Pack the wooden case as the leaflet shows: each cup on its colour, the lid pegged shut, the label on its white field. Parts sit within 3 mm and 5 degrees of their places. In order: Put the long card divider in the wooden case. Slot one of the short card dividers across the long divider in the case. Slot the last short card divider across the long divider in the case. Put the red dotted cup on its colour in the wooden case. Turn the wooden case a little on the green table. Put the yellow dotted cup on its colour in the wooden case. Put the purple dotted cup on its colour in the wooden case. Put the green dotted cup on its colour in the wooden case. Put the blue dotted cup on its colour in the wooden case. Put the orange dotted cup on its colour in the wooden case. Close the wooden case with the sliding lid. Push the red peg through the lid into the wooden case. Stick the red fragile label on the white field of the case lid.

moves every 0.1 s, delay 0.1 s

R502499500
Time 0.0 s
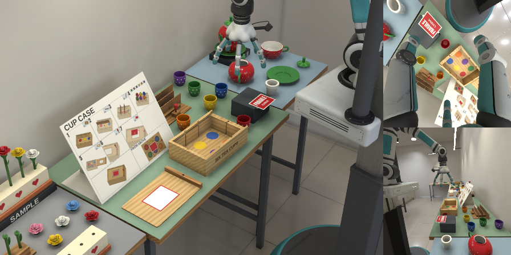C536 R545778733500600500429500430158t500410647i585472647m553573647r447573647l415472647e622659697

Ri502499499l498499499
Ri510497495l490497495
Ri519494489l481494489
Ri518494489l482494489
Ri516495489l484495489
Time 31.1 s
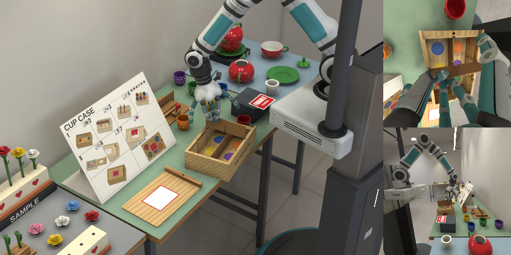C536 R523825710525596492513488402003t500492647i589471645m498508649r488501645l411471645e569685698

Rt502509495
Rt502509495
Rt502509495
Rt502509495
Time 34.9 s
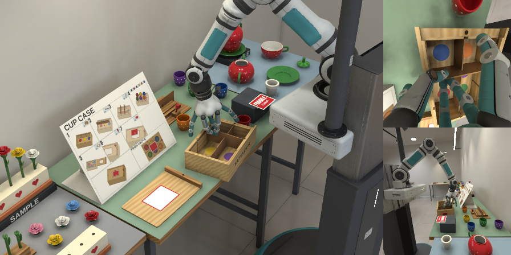C536 R523841710526596493514489402003t500492647i589471645m498508649r489501646l411471645e560694701

R502505500501500503500t500502498m500498499r502498498
R501504500501500502500t500500499m500500499r500500499
R501502500t500500499m502502499r500501500
Rt500499500m502502499r500501500
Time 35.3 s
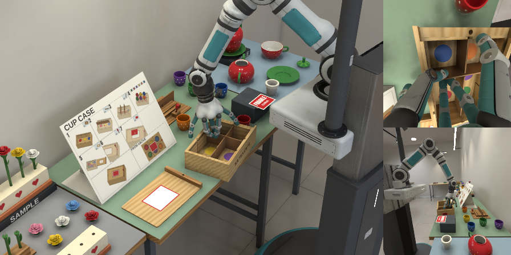C536 R523843710522597495514491401005t500490647i589471645m498509649r487501646l411471645e559694701

Rt500499500m502502499r500501500
Rt500497500i502499499m503503499r499504500l498500499
Rt500495499i509497495m507505498r499508500l491497495
R501498500i513496493m507502499r502508500l487496492
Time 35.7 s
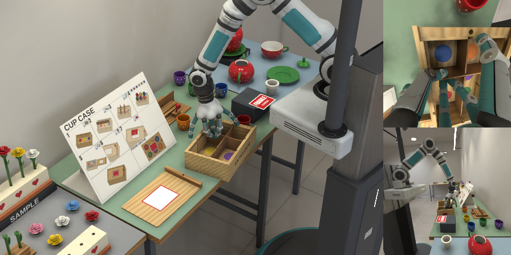C536 R523843710522597495514491401009t500488647i590471645m500512647r487503645l410471645e559694700

R501496500t500498500i517494490m506500500r503506501l487496492
R501492500i514495490r504503501l488496491
R502487500t500501500i510497492m503498501l490497493
R502481500m503497500l492498494
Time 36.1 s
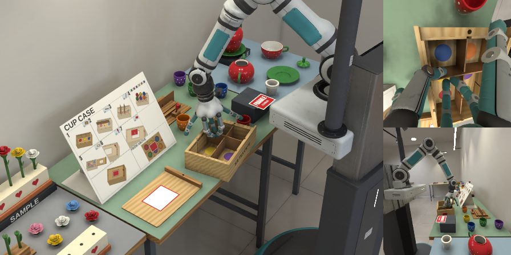C536 R523841710522597495514491401014t500485647i608465634m506514647r490511646l395466635e560693700

R502475500i502499498r501500500
R502478500m500499500l497499497
R501488500
Rl498499498
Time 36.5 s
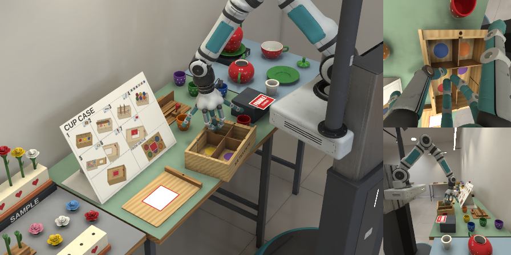C536 R524833710522598495514492401012t500486647i607465634m509511647r491511646l389464630e565688699

hold
hold
R500496514500510501500
R499493530501522502500
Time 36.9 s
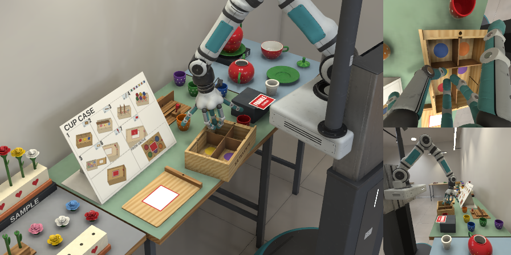C536 R523833710522597494513491401012t500486647i607465635m508511647r491511646l387463629e566687699

R498495545501531503500
R498499552502536503500
R497501555503539503500
R495502554503539503500
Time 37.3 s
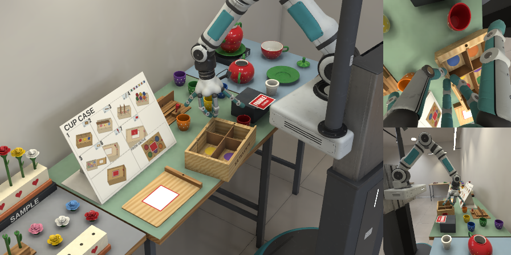C536 R522832729514598488466493406012t500486647i607465635m508511647r491511646l387463629e568688709

R488503552503539502500
R480505549504539502500
R469505541505539501500
R460504533504539501500
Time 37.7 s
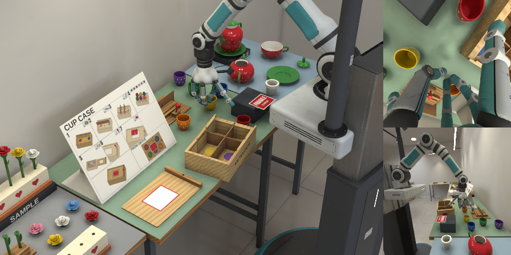C536 R514833751503599488420495440012t500486647i607465635m508511647r491511646l387463629e568694720

R453504523504538500500
R449504516504539500500
R447504508505539499500
R446504504504539499500
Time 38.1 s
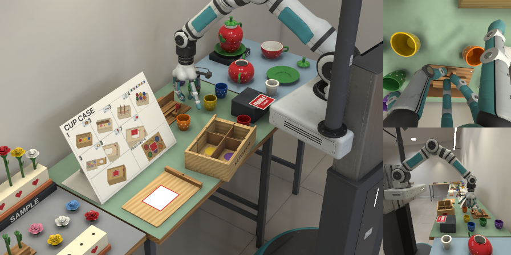C536 R493836760498600493400498492012t500486647i607465635m508511647r491511646l387463629e561704724

R446503500504539499500
R448503498503538499500
R459502497503531499500
R472501498502521499500
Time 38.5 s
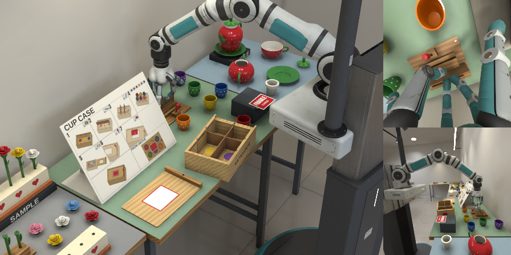C536 R470838760499600499411500546012t500486647i607465635m508511647r491511646l387463629e550719722

R486499499501511500500
hold
hold
hold
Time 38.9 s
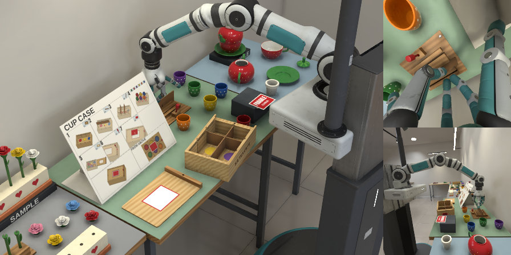C536 R465838760500600500419500558012t500486647i607465635m508511647r491511646l387463629e546727721

R501506501
R501513501
R502515501
R501511501
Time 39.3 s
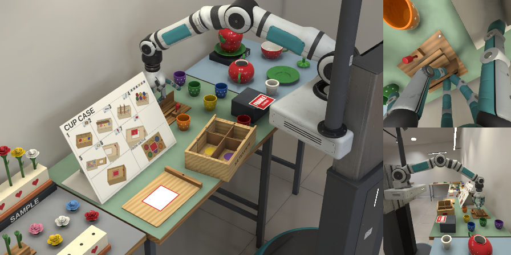C536 R465842760500600500418500558012t500486647i607465635m508511647r491511646l387463629e546729721

R502507500
R501503500t500502500i506498494m498498500r501499500
R501501500t500505500m496495500r503497500
hold
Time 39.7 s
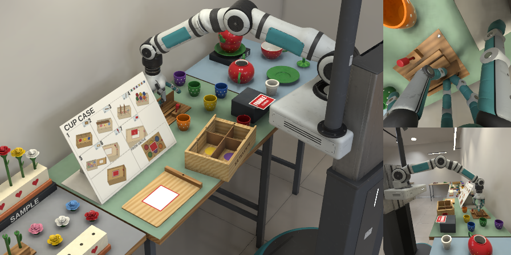C536 R465845760500600500418500558010t500487647i607465634m508510647r492511647l387463629e545731722

R502500500t500505500m496494501r503496500
Rt500505500m495494501r504496500
Rt500500499m496496500r505495502
Rt500502499m496495497r505495501
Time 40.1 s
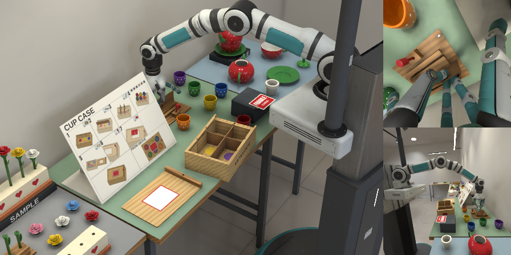C536 R465845760500600500418500558003t500491648i608464633m506507651r493508648l387463629e545732722

Rt500505496i504499497m494493494r504496495l502501502
R501495500t500510495i501500500m493492493r506494492l505502504
R501491499t500512493i497501503m492492492r507494491l506502505
R502484499t500510495i493503506m492491493r507494493l506502505
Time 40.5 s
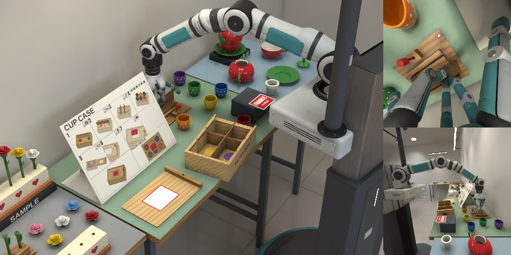C536 R465844760500600500418500558001t500492646i610464632m505506650r493506648l390464631e545732722

R502479500i493503506l506502505
R501475501t500507496i494502504m493490493l506502505
R501474500t500507496i496501503l506502504
R502477500i497501502l506502504
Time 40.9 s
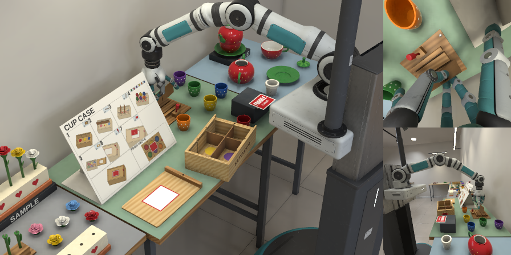C536 R465836760500600500418500558001t500493646i601467639m505507650r493507647l397467637e546726721

R502481500i496501503m493490494l507502504
R502489500i498501501r507492494l507502504
Ri498500501l507502504
Ri500500499r508492494l506502503
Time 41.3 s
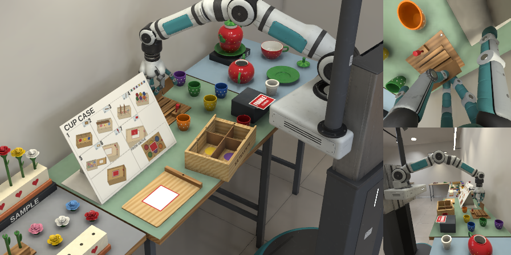C536 R465830760500600500418500558001t500493646i598468641m505507650r493508647l405469642e548722720

Rl505502503
R503497499500499500500
R514489497500493500500
R529482494500486500500
